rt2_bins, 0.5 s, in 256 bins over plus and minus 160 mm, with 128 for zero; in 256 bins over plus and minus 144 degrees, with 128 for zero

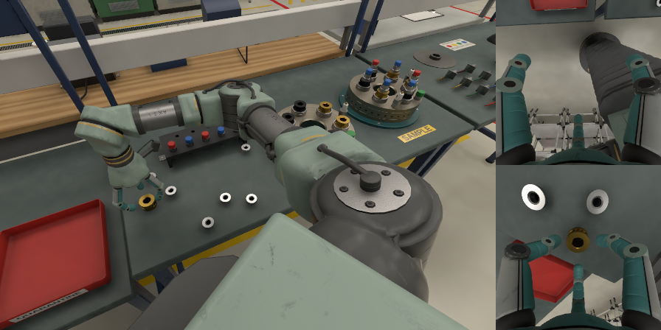R 514 -180 45, 0 0 -100, -91 42 0, 59, tips 0 -38 146, 33 19 147, -32 19 146. L 356 128 364, 0 0 -100, 0 -100 0, 142, tips 0 82 147, 71 -41 147, -71 -41 147. Base. Head -53 49. Camera 74 -63 583, 39 -53 -75, -80 -60 0

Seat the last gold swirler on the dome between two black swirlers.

0 129 126 108 128 128 128 175 128 134 128 122 125 127 133 125 128 128 128 128 128 128 128 0 128 128 128 128 128 128 128 128 128 128 128 128 128 128
